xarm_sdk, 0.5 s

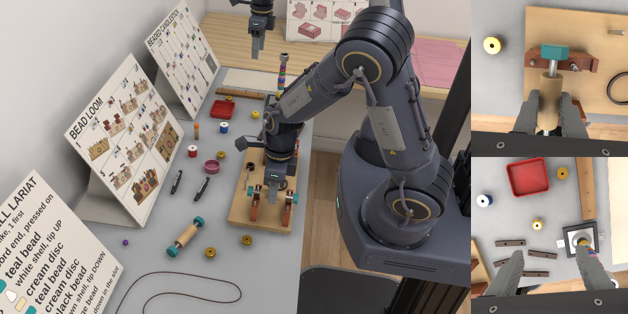R 461 -401 231, 1 0 -100, -11 -99 0, 60. L 343 104 91, 0 0 -100, -1 -100 0, 23. Base. Camera 325 891 813, 11 -78 -62, -98 -18 4
right.set_servo_cartesian([461.4, -400.6, 231.3, 179.9, -0.3, -6.5])
right.set_gripper_position(466)
left.set_servo_cartesian([342.8, 104.1, 91.0, -179.9, -0.1, -0.6])
left.set_gripper_position(177)
base.move(0.0, 0.0, 0.0)

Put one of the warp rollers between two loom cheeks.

right.set_servo_cartesian([461.7, -400.7, 231.1, 179.9, -0.3, -6.5])
left.set_servo_cartesian([342.5, 104.4, 87.0, -179.9, -0.1, -0.6])
left.set_gripper_position(4)
base.move(0.1, 0.1, 0.0)
